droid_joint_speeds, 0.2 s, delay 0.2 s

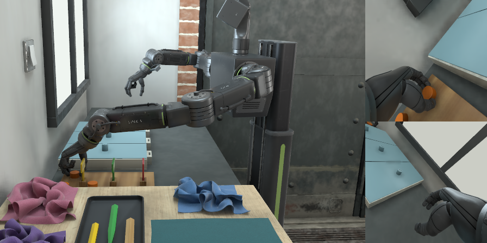R joints 91 102 -86 126 80 -59 22, 410 -399 152, 0 1 -100, 99 10 0, 39, tips 13 13 104, 20 65 105, 6 66 105, -9 34 55, -18 33 50. L joints 77 34 -84 52 87 -45 -8, 701 246 22, 0 0 -100, -91 41 0, 27, tips 13 -19 104, 20 -59 105, 5 -60 105, -8 -34 55, -18 -33 50. Torso joints 644. Base. Camera 695 1467 501, -26 -93 -25, -96 26 3

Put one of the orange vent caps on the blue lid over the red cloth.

[0.00, 0.00, 0.00, 0.00, 0.00, 0.00, 0.00, 0.51, 0.000, 0.000, 0.000, 0.000, 0.000, 0.000, 0.000, 0.000, 0.000, 0.000, 0.000, 0.000, 0.000, 0.000, 0.000, 0.00, 0.00, 0.00, 0.00, 0.00, 0.00, 0.00, 0.74, 0.002, -0.036, -0.005, 0.000, 0.021, -0.003, 0.000, 0.020, -0.002, 0.000, 0.000, 0.000, 0.000, 0.000, 0.000, 0.000, 0.000, 0.000, 0.00]
